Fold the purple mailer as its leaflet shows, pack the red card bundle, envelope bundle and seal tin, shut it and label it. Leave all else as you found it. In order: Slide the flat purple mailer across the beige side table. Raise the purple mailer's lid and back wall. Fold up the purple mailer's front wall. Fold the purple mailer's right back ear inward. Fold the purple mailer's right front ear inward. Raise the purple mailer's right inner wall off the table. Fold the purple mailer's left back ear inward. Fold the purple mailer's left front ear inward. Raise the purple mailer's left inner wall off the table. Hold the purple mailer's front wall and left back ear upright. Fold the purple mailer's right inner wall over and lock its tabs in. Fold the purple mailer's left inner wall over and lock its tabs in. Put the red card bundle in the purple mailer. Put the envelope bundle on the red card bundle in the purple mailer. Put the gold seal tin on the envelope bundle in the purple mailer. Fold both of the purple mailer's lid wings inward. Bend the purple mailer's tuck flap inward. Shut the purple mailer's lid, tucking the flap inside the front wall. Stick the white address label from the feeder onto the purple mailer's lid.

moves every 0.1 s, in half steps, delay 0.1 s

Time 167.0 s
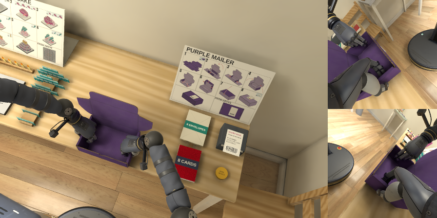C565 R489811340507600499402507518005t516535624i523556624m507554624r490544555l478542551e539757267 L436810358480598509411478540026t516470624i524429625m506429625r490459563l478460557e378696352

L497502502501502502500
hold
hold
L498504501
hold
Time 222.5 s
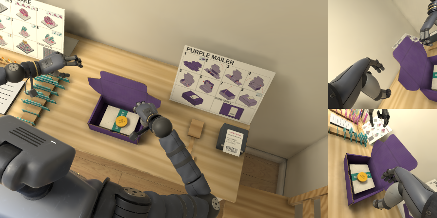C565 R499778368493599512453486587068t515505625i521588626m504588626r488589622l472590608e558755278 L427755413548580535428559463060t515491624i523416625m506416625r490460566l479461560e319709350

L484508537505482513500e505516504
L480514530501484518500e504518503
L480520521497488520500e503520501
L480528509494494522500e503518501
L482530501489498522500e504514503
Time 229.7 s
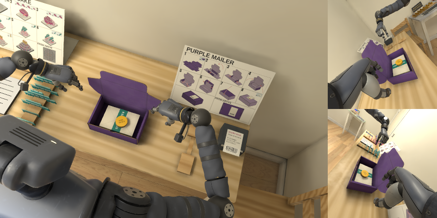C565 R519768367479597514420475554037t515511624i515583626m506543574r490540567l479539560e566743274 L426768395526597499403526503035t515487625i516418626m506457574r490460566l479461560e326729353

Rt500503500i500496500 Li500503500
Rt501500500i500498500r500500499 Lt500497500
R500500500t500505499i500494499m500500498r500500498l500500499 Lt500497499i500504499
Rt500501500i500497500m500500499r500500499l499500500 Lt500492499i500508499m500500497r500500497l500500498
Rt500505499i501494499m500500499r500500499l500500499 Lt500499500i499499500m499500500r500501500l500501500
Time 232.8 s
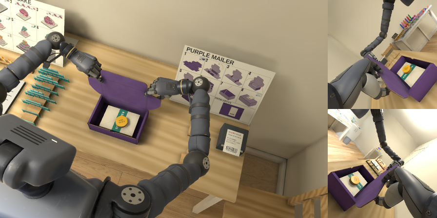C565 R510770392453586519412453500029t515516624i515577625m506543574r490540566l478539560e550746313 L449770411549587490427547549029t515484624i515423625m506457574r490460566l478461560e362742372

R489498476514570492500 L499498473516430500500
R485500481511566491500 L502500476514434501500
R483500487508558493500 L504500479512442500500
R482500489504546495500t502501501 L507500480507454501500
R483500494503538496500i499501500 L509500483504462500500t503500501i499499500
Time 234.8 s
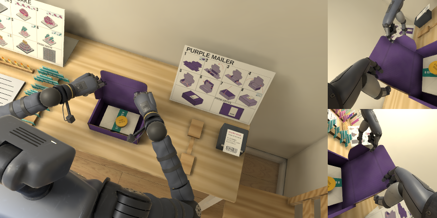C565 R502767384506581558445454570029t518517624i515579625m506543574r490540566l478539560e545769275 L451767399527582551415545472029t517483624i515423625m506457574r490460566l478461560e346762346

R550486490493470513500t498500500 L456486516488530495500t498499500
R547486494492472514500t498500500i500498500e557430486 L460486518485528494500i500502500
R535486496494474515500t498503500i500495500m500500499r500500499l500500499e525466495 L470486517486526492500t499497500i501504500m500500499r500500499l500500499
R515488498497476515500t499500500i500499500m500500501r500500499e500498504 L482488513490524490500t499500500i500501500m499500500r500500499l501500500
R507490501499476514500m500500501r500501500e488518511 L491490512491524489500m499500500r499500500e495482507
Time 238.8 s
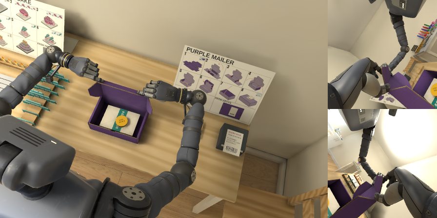C565 R501760389421551533440425471020t518523625i514573626m506543574r490540566l479539559e540761307 L454760402584551485465575557020t518477624i514427625m507457575r490460566l478461560e364757362

R498508492506500485500t494499499i501497499 L499508494514500508500t498497500i502506499m500500498r500500499l500500499
R502500499487510498500t494498500 L498500501490490510500t500493499i502509498m500500497r500500497l501500497
R506490510454528519500 L502490512451472511500m500500497
R508482518425546538500t500501500i501496500 L504482519416454510500i501508499m500500497r500500497l501499497e458516466
R507480512422554544500t502507499i501492499m500500497r500500498l500500498 L502480512408446504500m500500497r500500497e445522451
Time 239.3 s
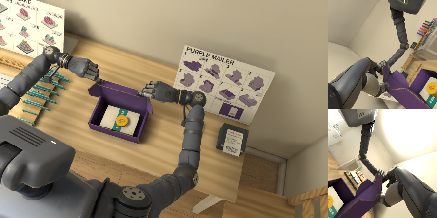C565 R501759389423556532441419500020t512522624i515572625m506543574r490540566l479539559e542763301 L455759404581556485450581532013t516473623i516433624m507457571r490460563l479461556e359758359

R503482501432554546500t503508499i501492499r500500497l501500497 L498480501414444498500t499496500m500500497r500500497l500500498e438524439
R496486489444552552500t502508499i500493499m500500497r500500497 L498484488421442487500t499496500i500503500m500500497r500500497l500500498e441530421
R492490482454552556500t501505499i500496499m500500497r500500497l501501497 L497488479425442478500m500500497r500500497l500500498e457546400
R491492480462552556500t500495501i499505501m500500502r500500502l500500502 L498494476434444473500t499506501i499494501m499500506r500500505l500501505
R490496483474542544500m500500502r500500502l500500502 L498496480452458476500l500501505
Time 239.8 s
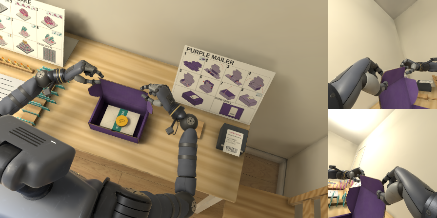C565 R500755388419537545496419559008t515531623i516564624m507543570r490540563l479539556e539773276 L455755401593536495467579449008t515470623i516436624m506457568r491460561l479461555e346767338

R495498491488522523500m500501503l500499502 L499498489477480488500r499499504
Rm500500502r500500502l500500502 Lr499500502l500500502
Lr500500501
R499502503 Lr500500501
hold
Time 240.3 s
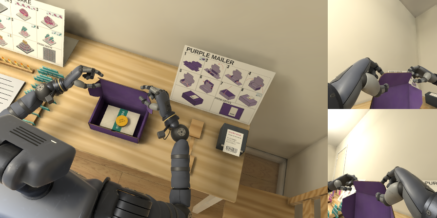C565 R499755387420532551510423563016t515525624i515569625m507543574r490540566l479539560e537775271 L455755400595531500476575438016t514475624i515431625m506457573r490460566l479461560e346769333

R498498497500500500500 L498498497500500500500
R497498495495508507500t500504500i500497500r500500499l500500499 L500498496494494497500t501497500i500502500
R495498491489516518500t500500501i500501500r500501500l501500500 L500498491487488493500t501500500i500499500
R494496490491514517500t500499500i500500501l501500500 L500498491489490492500t501498500i500502500
Ri500501500l500500501 L499496494t500501500i500499500
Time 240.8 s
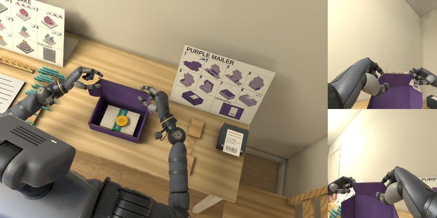C565 R499755386422528556521428566015t515526625i515569625m507543574r490540566l479539559e537775268 L454755399596528503481572433015t515474624i515431625m506457573r490460566l478461560e345770331

R499500498499502503500i500499500 Lt500498500i500501500
Lt500494499i500506499m500500498r500500498l500499498
Lt501492498i501508498m501500497r500500497l501500497
Rl500500499 Lt500503500i500499500m500500501r500500501l501500500
Li499496501r500500502
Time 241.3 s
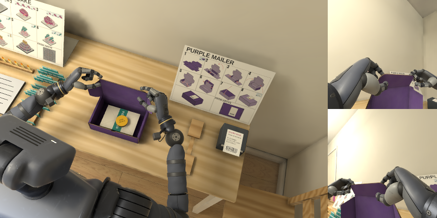C565 R498754385422527557523428566016t515525624i515568626m507543574r490541566l479539560e536775266 L454754399596527504483572432007t516468623i516435624m506457572r490460564l479461558e346771329

hold
Ll500500501
R502500503498500501500t500505500i500495500r500499500 L501500502498498501500t500496500i500505500
R505498509495500503500t500510500 L504500507494496501500i501510500
R506498515493500504500t500504500i500494500 L503498510491496500500i500505500
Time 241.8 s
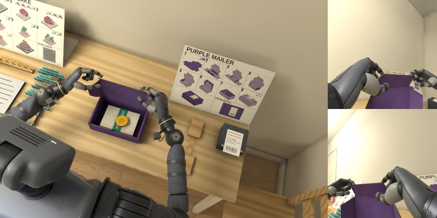C565 R499754386422527556524429567012t515528624i515566626m507543574r490540566l479539559e536775266 L455754399596527505483571431012t515472624i515434625m506457574r490460566l479461560e345771329

R505498513495500503500t500504500i500494500 L503498510493496499500t500497501i500505500
R502500508497500502500t500503500i500494500 Li500505500
R501500502i501494500 Lt500497500
Rt500504500i501494500 Lt500494500i501505500
Rt500504500i501494500 Li501505500
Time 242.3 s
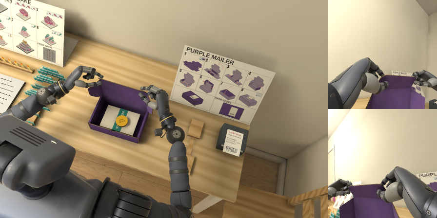C565 R499754388421527555525432569000t515535624i516557626m507543574r490540566l479539559e539774268 L455754400596527506485568428003t515468625i516443626m506457574r490460566l479461560e345769332

Rt500504500i501494499 Lt500495500i501506500
Rt500504500 Lt499495500
Rt500503499i500495499 Lt500495500i500501500
R500502496503500498500t501507497i501491497m500500498r500500498l500500498 L501502497503500501500t500497499i501505499
R497506490509498492500t501508497i502490496m500500497r500500497l501500497 L500506491510502501500t500494497i501510496m500500498r500500498l500499498
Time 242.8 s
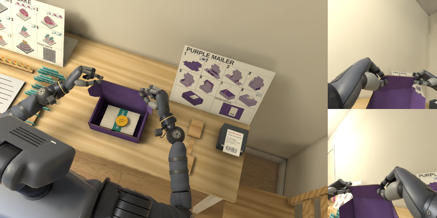C565 R500754388421527556525431568000t515537624i517552626m507543573r490540566l479539559e538774268 L455754400596527506485568429000t515461625i517446626m506457574r490460566l479461560e345770331

R494514481520492486500m500500497r500500497 L495512480526508501500t501492497i502512496m500500497r500500497l501500497
R491520473531488478500t500509497i501494498m500500497r500500497l501501497 L490520471539512501500t501490497m500500497r500500497l501500497
R489526469541486470500m500500497r500500497e445528501 L489526469549514502500t501490497m501500497r500500497l501500497
R489532469548484466500m500500497r500500497l500500498e458520510 L492530470555516504500m501500497r500500497
R491538473551482464500i501495498m500500497r500500497l500500498 L491536473560518505500m500500497r500500497l500500498
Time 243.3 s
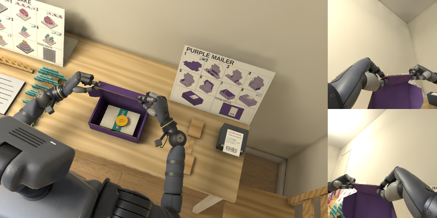C565 R498758381422527556505414550000t516537624i517550625m507543569r491540561l479540555e528779267 L453758394596527506478587455000t516461625i517448626m506457570r490460562l479461556e352777322

R494542478553482463500t500510497m500500497l500500498 L493540476562518504500m500500497r500500497l500500498
R496544481550482463500t500509497m500500497r499501497l500501498 L495542480562518504500
R497542486547482465500 L496540484559518503500m500500497r500499497l500499498e518500524
R499540494546484467500m500501498l500501499 L498536492555518504500
R503536501544484468500 L500532500553516505500
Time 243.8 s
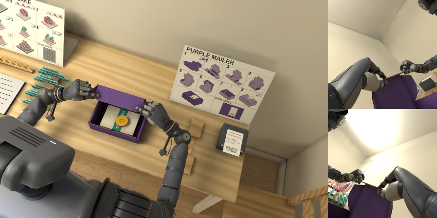C565 R496769375421527556469405501000t515536624i517550625m507544564r490540557l479541552e523781276 L452769388596527506473595516000t515462625i517448626m506457565r490459557l479460552e362780324

R505532509542484469500m500501499r500502499l500501499 L502530508550516504500m500499498r500499499l500499499
R504528511536486470500 L503526510546514504500
R505522509525490479500 L502518508532510505500
R504514507514494488500 L500510504518506504500t502490497m500499500r499499499l500499499
R502508503505498493500 Lt502491497i501509497r499498499l500499500
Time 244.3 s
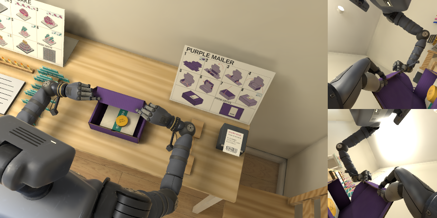C565 R496774377421526555453416472000t515536624i517551625m507545563r490542556l478542551e525779285 L452774390596527506474583549000t515463625i517447626m506456563r490459557l478459551e366779332

Lt502490497r500499500
Lt502489496i501510496
R502504503499500498500
R501502502495502503500t501507498i500496499 L500498500494498501500t502493498i501507498
R502494499477508516500t500502500i500499500e499506473 L500490496472492500500t500499500i500502500
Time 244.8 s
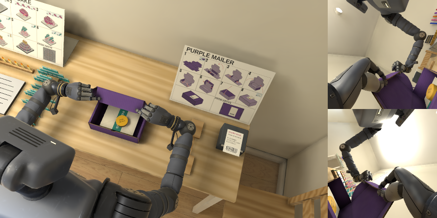C565 R496774377421526555452418470000t515536624i517551625m507545563r490542556l478542551e526778287 L452775390596527505474582550000t515463625i517447626m506455563r490457556l478458551e366778333

R500484496457514526500t500499500i500501500 L498480492451486498500t500502500i500498500e480510456
R497476490446518535500t500497500i500501500 L498474488438482496500t500503500i500496500e474512441
R496472489444520539500 L497472486433480494500t501499500i500499500e473510435
R499472489447520537500t501498500i500503501 L495472491435480495500t501500500i500497500e471504441
R508472489452518534500t501495500i499509501m500500502r500499501l500499501 L487470498442482498500t501503500i499491500
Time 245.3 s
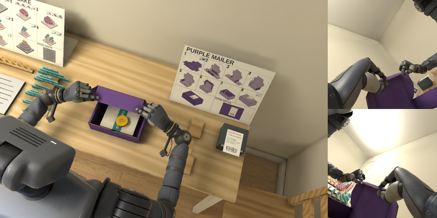C565 R496769375421527555475404512000t514533624i517551626m507545563r490542556l478542551e523781275 L452769387596527505473596502000t514466625i517448626m506455563r490457556l478458551e361781322

R526472485459516530500t501487500i498524500m500499506r500497503 L468472504448484497500t501513499i498477499m500501505r500500503l500501501
R543474483465514527500t501496500i498516499m500500506r500499506l501498505 L450474510455486498500t500502500i499490498m500501506l501503503
R553478484471510521500t500492500i499514495r500500505l501498505 L448478513466490496500t500506500i499492499m500500503r500501503l500501503
R552484491476504511500t500498500i500499499m500501503r500499503l500499502 L457484517477496504500t500505500i500498500m500502504r500503504l501501505
R543492508479496491500t500490500i500504500m500499505r500500502l500499503 L476494530489504522500t500511499i500492500m500501504r500502504e438456549
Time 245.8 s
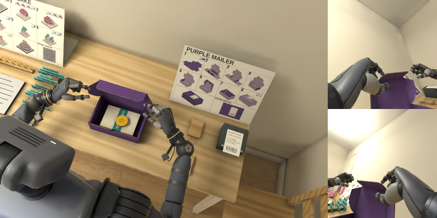C565 R505762371421528555500411546020t515523625i515573624m507544569r490540562l479539556e526780261 L441762389596528505477589461015t515474625i515432625m506456568r490458560l478460554e350778313

R532498528478486469500t500490500i500505501r500500502 L494498542501514543500t500504499i500496500m500501504r500502503l501501504e430430599
R525502548471478445500i500507500m500500502r500500502 L505502557506524568500t500507500i500492501m500499503r500500502l500500502e446412636
R524504558465472430500t500498500i500503500m500500501r500500502l501500502 L510504566508530583500t500503500i500496500r500500502l500500502e487414648
R523504561464472424500t500498500i500505500 L511506568510528586500t500507500i500493500e527430641
R521506557468476426500t500499500i500503500 L511506560508524580500t500502500i500498500m500500501r500499502e548436627
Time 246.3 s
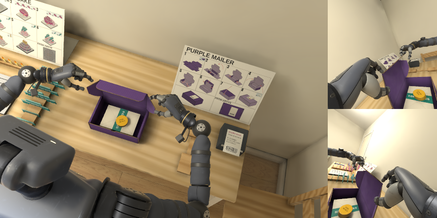C565 R513764380435570530458434562032t515513625i515578625m507544574r490540565l479538559e551764272 L440764402568573491428564471029t515484624i515422625m506457573r490460565l479461559e338760339

R515502542475482443500t500497500i500504500 L507502542505516557500t500505500i499495500
R509500525485490465500i500503500 L501498522503508530500
R502498508493494483500i500502500 L498498505i500497500
R498498501
hold
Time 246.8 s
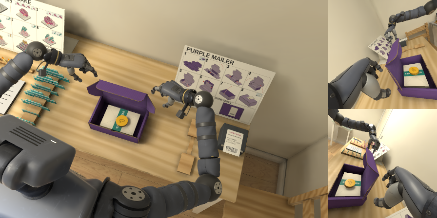C565 R517766387463592510431465564038t515511625i515583625m507543574r490540566l479538559e559748293 L440766409537592488408535482038t515489624i515417625m506457574r490459566l479461560e346750358

hold
hold
hold
R499498498
hold
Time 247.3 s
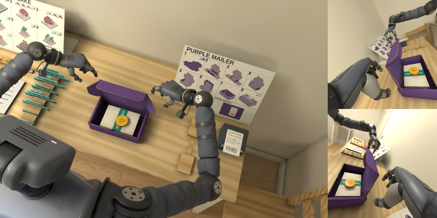C565 R517766387462592510431465564038t515511625i515583625m507543574r490540566l479538559e559748293 L440766409538592489408535482038t515489624i515417626m506457574r490459566l479461560e346750358

hold
hold
R499498498
R499498498
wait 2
R490510510502504503500t500499500i500501500 L517512506501498497500t500501500
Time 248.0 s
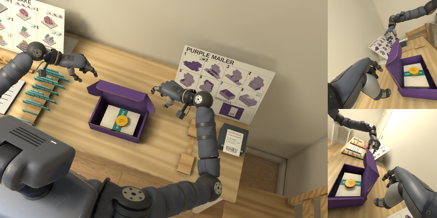C565 R517765387462592510431465564038t515511625i515583625m507543574r490540566l479538559e559748293 L440766409538592489408535482038t515489624i515417626m506457574r490459566l479461560e346750358

R478520522t500496500i500504500 L531520510500498496500t500504500i500496500
R470518517498502497500 L535516501499500503500
R472506507491500489500t500496500i500503500 L529506490498502513500t500504500
R473500497487500493500i500502500 L523500480493502513500i500498500
R479500491485506506500t501500500i500499500 L515500478488496507500t500501500i500499500
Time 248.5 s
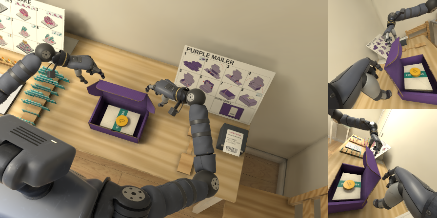C565 R510769390465594506431470566045t515506625i515587625m507543574r490540566l479538559e557749297 L448769408533593486407531481044t515494624i515412626m506457574r490459566l479461560e352751361

R485502490481516522500t500501500i500499500 L509502483475486496500
R492502491477526536500t500503500i500497500 L505502488463478487500
R493506492474530544500i500496500l500501500 L506504490457476481500t500495500i500504500m500500499r500500499l500500499
R492506493479532549500t501506500i501493500m500500497r500501498l500501498 L508506489457478476500t500493500i500506500m500500497r500500497l500500497
R490506494486530549500t501508500i501491500r500500497 L510506490462478473500t501491500i500508500l501500497
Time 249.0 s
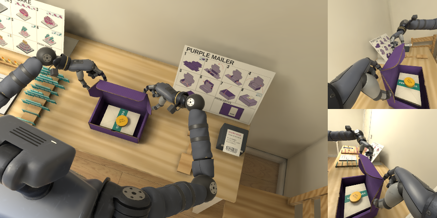C565 R507769388441581499454468583041t515508625i515584625m507543574r490540566l479539559e556753293 L450769404545583467414531459042t514492624i515414626m506457574r490459566l479461559e351754359

R491506496492530546500i500494500m500500497r500500497l501500497 L511504491469480474500t501493500i500506500m500500497r500500497
R489506497499528542500t501507500i500494500m500500497r500500497e479536454 L510504494475482473500t501491499i500508499m500500497r500500497l501500498
R489506497504524535500t501509499i500493499m500500497r500500497l500500498 L510504494481484474500t501492499m500500497l500500498
R492508493509514520500t501509499i501492499m500500497r500500497l500500498 L506508490495488482500t501491499i501507499m500500497r499500497l500500498
R493512488515504503500t501508499i501493499m500500497r500500497l500500498 L498510485510494490500l500500498
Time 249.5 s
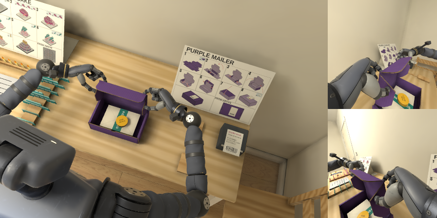C565 R503770387417553515490459591025t515518624i516572625m507544568r490540560l479539555e550764280 L453770402570560460432538437026t515482624i515425625m507456568r490460561l479460555e352764348

R491518480522498490500i500496500m500500497l500501498 L494516478526500497500t501497500i501501500m500500501r499500500l501500500
R490524474528498484500t500503500m500501498r500501499 L494522473534502499500t500502501i500497501m500500504r500500503l500500503
R490528471532498487500m500501500r499502500l500501500 L493526472536500495500t500506501i499495501m500500506r500500504
R490532471534498490500i500499500m500500502r499501502l500500502 L491530468536500491500i499495501m500500505r500501503
R489534469537496493500m500499503r500500503 L491532468534502488500t500504500i500497500r500500502l500500502
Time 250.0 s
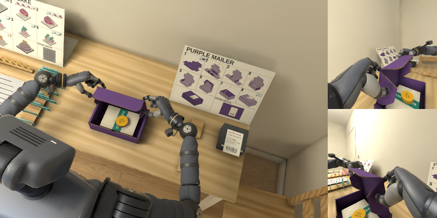C565 R502776381422556528484439577021t515522624i515571625m507544566r490542559l478541554e543771272 L451776396573565478434557451031t515485624i515422626m507457573r490460564l479461557e349769337

R489538467540494494500t500499500i500499500m500499504r500499503l501499502 L491534468535504485500t500503500r500500502
R489542469543490494500l501499502 L492538470536508482500l500500502
R490544471544488496500m500500502r500500502 L490542471535514480500
R492540477537484497500i500498500m500500502l500500502 L493540476530518483500t501500500
R494536481530482497500r500500502 L495536480525520488500
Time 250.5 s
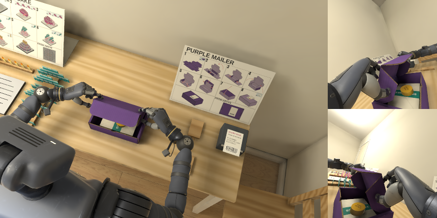C565 R500784374422547541477417551022t515521624i515572625m507543571r490541563l479539557e531778268 L449784389580559490441577474034t515488624i515420625m506457574r490460566l478461559e354776325

R495530487523482496500 L497530486520518491500t501499500
R495526491519486496500 L497524490515516494500
R497516495510492497500m500500501 L499514494
R499506498503496498500 L501504497503504498500t500499500
hold
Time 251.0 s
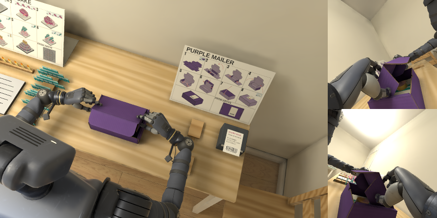C565 R499790371418543539470411534022t515521624i515573626m507543572r490541564l479539558e527780273 L449790386583555488444583493033t515487624i515420625m506457574r490460566l478461559e359779324

L500500500500500500500t500498500
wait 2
R501498497488500484500i500498500 L498496501499500519500t501500500i500499500e470484517
R503494494475500468500t500498501i500499500r500500501l500500501 L496492500497500536500t501501500i500498500
R502490492462506466500t500495501i500504500m500500501e565466465 L494490497489494541500
R497490490456516474500t500497500m499500502r500500502e565462461 L494490494479486537500t500503500i500498500
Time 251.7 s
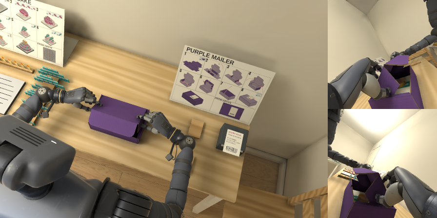C565 R500790370426558533457421544024t515520624i514575626m507543573r490541565l478539559e536776269 L448790386572568487431572491034t516487624i515419625m506457574r490460566l478461559e351774329

R496488489447528484500t500494500i501506500l501500501 L495488491467474535500
R494486490441536490500t500500499i501501500e573442466 L496488489459464533500
R492484491441536494500t500494500i500506499e576432485 L496486489453460531500t500502500i500498500
R493484492441534497500t500499500i500501499e566438507 L497486490452462529500t500501500i500499500
R495484496442528498500t500493500i500507499 L498486497452466529500t500503500i500497500
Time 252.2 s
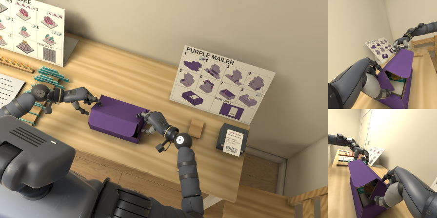C565 R499787367441579515467459585034t515514624i515583625m506543574r490541566l479539560e554761264 L446787383554582478421539452039t515490624i515415625m506457574r490460566l478461559e339764334

R498486501445522501500t500499500i500502500 L499488498453472527500t500502500i500499500
R499488503449516503500t500494500i500506500 L498490501454476524500t500504500i500497500
R499488503452514504500t500499500i500499501 L498490501456480520500t500502500
R500490500457512506500t500494500i500504500 L498490501461484517500t499504500i499496500
R499490498465510508500t500498500i500499500 L499492498467486514500t499502500i499498500
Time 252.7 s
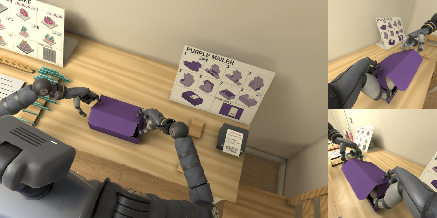C565 R498784366440579487483503598042t515509624i515588625m506543574r490541566l479539560e558756274 L445784382543579456431497427045t515494624i515410625m506457574r490460566l478461559e342761343

R499492498472508507500t500494500i500505500 L501492497472490511500t499505500i499496500
R498492497476508507500t500498500i500501501 L501492497476492507500t500503500
R498492497481508506500t500494500i500506500 L499492498480492505500t500505500i499495500
R498494497484508504500t500497500i500503500 L498494497484492504500t500503500i500497500
R494496497488520502500t500497500i500504500 L503496494489480504500
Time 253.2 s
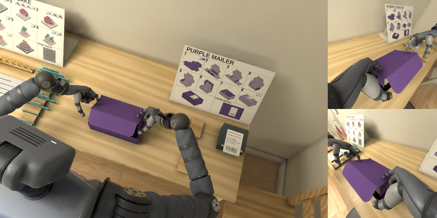C565 R498781365433570475490525596052t515502625i515594625m506543574r490541566l479539560e558755278 L445781381542570442439475425055t515500624i514403625m506457574r490460566l478461559e344760346

R487498498491538500500t501500500i500501500 L508500489491464505500t501500500i500499500e496514477
R484502495500548500500t500502500i500497500r500500499 L510502485498454501500t500498500i500504500
R483502494509548500500t500507501i500491501m501500498r500500498l500500498 L512504484508452498500t500497500
R485506494520534495500t500507501i500492501m501500497r500500497l500500497 L509506488521464493500t500496500i500505500
R491512496531516489500t500507500i500492501m500500497r500500497 L507510492532482491500t500496500i500505500
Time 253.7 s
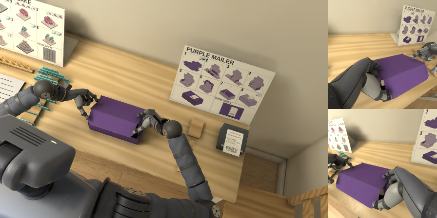C565 R495782365428569495520527594050t515503625i515593626m506543574r490541566l479539559e558756271 L447782379557569456465472410053t515499624i515405625m506457574r490460566l478461559e343764339

R496516497535506485500t500504500i500496500m500500497r500500497l501500498 L503516496537494493500t500496500i500505500
R496516497533502486500t500502500m500500497r500500497l501500498 L501516497536500494500t500496500i500505500
R496514497532500487500t499503500i500497500m500500497r500500497l500500498 L498514497533500493500t500496500i500505500
R499514498529500490500t499504500i500497500m500500497r500500497l500500498 L499512498530500492500t500498500i500502500
R500514500527500491500m500500497r500501498l500501498 L500512500527500491500t500495500i500505500m500500498r500499499l501500499
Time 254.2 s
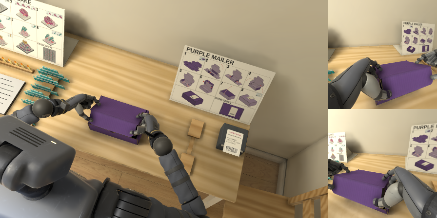C565 R493785365436574521529497596041t516509625i515586626m506543569r490540561l479540555e554760260 L448785378565574483472503404043t515493624i515413625m506457574r490460566l478461559e340768326

R501514502526500492500t499504499i500497499m500501498 L501512502526500492500t500494500i501506500m500500497r500500497l501500497
R502514503526500492500t499504499r499501499l500501499 L501512502525500491500m500500497r500500497
R502514503527500494500m500501499r499501499 L499510503525500491500i500502500m500500497r500500497l500500497
R502512503525500495500t499507500i500495500 L499510503523500492500t499493500i500506500m500500497r500500497l500500498
R502512503520498495500t499506500 L501510502518500492500m500500497l500500498
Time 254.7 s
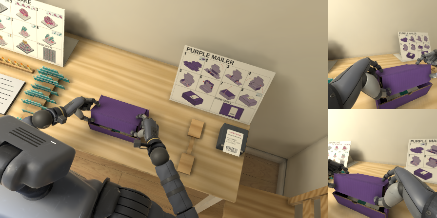C565 R494788365441570540527470591034t516514624i515581625m506544565r490542558l478541553e548764250 L448788379571570502473530409035t517487625i516419625m507457570r490460562l479460556e339771314

R502516499514498497500t499508499i500493499 L499516498513502495500t499493499i500507499m500500497r500499498l500499498
R501522493508498498500t499508499i500493499 L496524493508502498500t499493499i500507499
R500526491504498500500i500493499 L496528489503502498500t500493499i500507499m500499498r500499499
R500526488t500507499 L496526489i500507499r500499499
R500518491502500499500 L495520491i500508499
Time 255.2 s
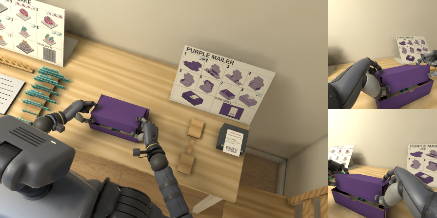C565 R493791365442567546525461589027t515519624i515576625m506545565r490542558l478541553e546765247 L448792378574567507473540412027t516481624i516423625m507456566r490459559l478459554e339771309

R500510496t500504500i500496500m500500501 Lt500497500i500506500l500500499
Rt500502500i500498500m500499502r500500501l501499501 Lt500499500i500505500
Rt500502500m500499503r500500502l501499502 Li500503500m500500501r500500501l501500501
Rt501502500i500499500m500500503r500499503l500499503 Lt500501500m500501502r500500502
Rt500501500m500500503 Li499502500m500501503r500500502l501501502
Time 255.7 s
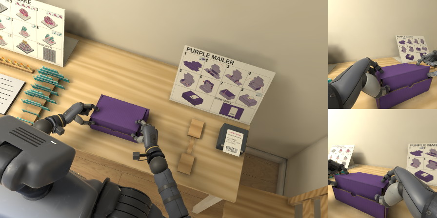C565 R493794363442567547525460588026t516519624i515576625m506544567r490541559l479540554e545765246 L447794377574567507473540412026t516481624i516424625m507456566r490458559l478459553e338771308

Ri500499500r500500502l500500502 Li499501500m500501503r500501502l500501502
Ri499500500m500500502r500500502 Lm500500503r500501502l500501502
Rl501500501 Lr500500502
R501498502490496503500t500501500i500499500 L501498502490504503500i500501500m500500501r500500501
R499496503472492507500t500499500i501500500m500500499r500500499l500500499 L499496503475508509500t500501500i500499500m500500498r500500499l500500499
